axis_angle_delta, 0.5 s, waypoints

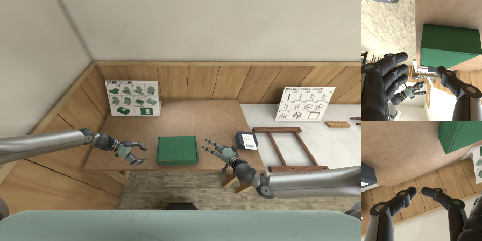R 472 -232 975, 80 13 -58, 5 96 28, 7, tips 0 -17 143, 23 102 130, 0 7 142, -23 100 132. L 435 221 940, -2 -75 -66, 100 1 -5, 50, tips 0 35 145, 23 -33 146, 0 -33 146, -23 -33 147. Base. Head 0 52. Camera 130 1 1648, 62 0 -78, 0 -100 0

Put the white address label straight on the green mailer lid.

right position: -4.3 -9.3 1.7; rotation: 0.76 -0.14 -0.63 33.7; gripper: 2.6; thumb: 0.0 -0.5 0.3; index: 0.0 0.1 -0.1; middle: 0.0 1.4 0.5; ring: 0.0 0.4 -0.4
left position: 0.0 0.0 0.0; rotation: -0.71 0.71 0.02 0.1; gripper: 5.0; thumb: 0.0 0.0 0.0; index: 0.0 0.1 0.0; middle: 0.0 0.0 0.0; ring: 0.0 0.0 0.0
base: 0.0 0.0 0.0
head: 0.0 -0.1
